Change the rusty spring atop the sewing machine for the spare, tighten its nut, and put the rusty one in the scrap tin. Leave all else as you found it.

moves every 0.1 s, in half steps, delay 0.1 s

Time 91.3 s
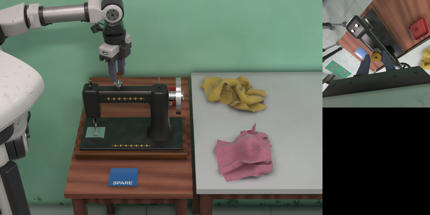C537 R461737603500600499549501587035e373685589

hold
hold
hold
R500500500500518500500
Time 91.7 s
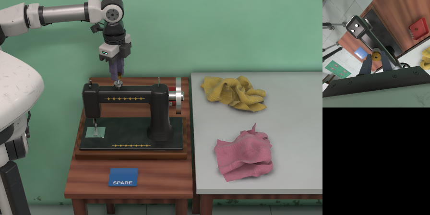C537 R461737603500600499549501587025e373685589

R500500500500556500500e500526512
R500502498500590500500
R500502498500608500500
R500502498500614498500
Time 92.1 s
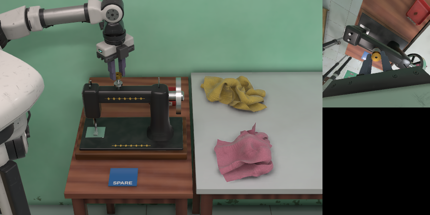C537 R461737603499600500587501550025e373691592

R500502498500618498500
R500502498498620498500
R500502498498620498500e500514504
R500502498498618498500
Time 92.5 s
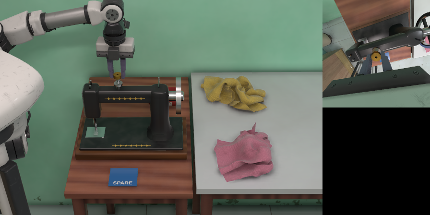C537 R461737603499600500595500469025e374696594

R500502498498618498500e498496498
R500502498498618498500
R500502498498618498500e500508502
R500502498498618500500e498500500
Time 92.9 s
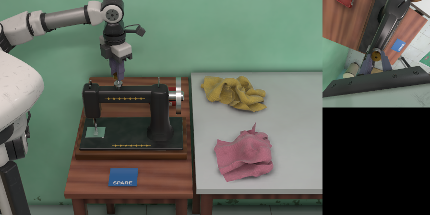C537 R461737603499600500542500409025e374697594

R500502498498620500500
R500502498498620500500e500500500
R500502498498620500500e498496498
R500502498498618500500
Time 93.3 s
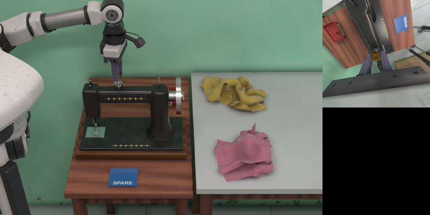C537 R461737603500600500470500404025e374697594

R500502498498618500500e500500500
R500502498498618500500
R500502498498620500500e502504502
R500502498498620502500e502498500
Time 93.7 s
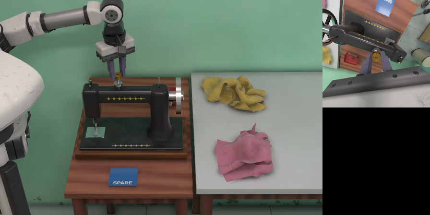C537 R461737603500600500406500467025e373698594

R500502498498618502500
R500502498498618502500e500494498
R500502498498618502500
R500502498498614502500e504510504
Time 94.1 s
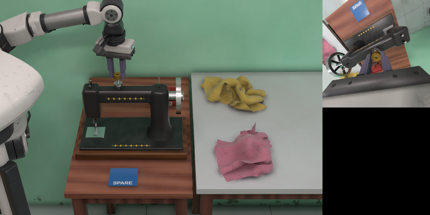C537 R461737603500600500412500548025e373697594

R500502498500604502500
R500502498500580500500
R500502498500542500500
hold
